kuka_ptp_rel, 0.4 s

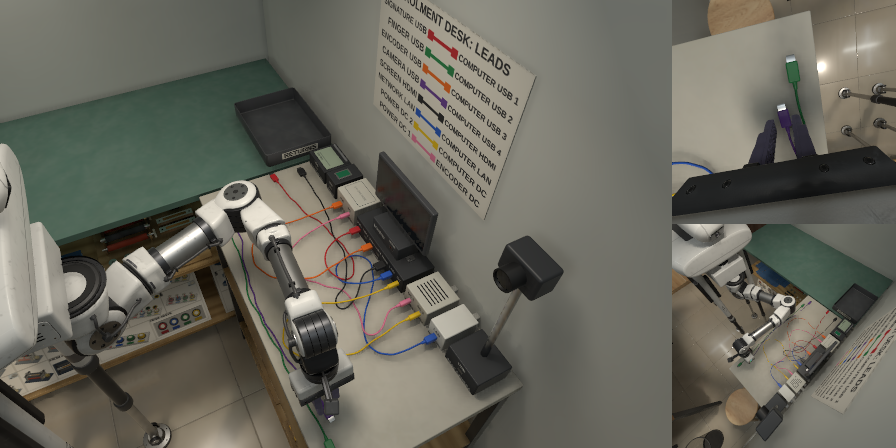R joints -25 94 83 118 -96 -84 -6, 589 -282 40, 0 -17 -98, -100 -3 0, 23. Torso joints 540. Base. Camera 444 -601 976, 30 59 -75, 89 -45 1

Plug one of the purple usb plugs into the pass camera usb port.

PTP_REL {A1 -0.12, A2 -1.65, A3 2.37, A4 0.76, A5 2.87, A6 1.32, A7 -2.05}
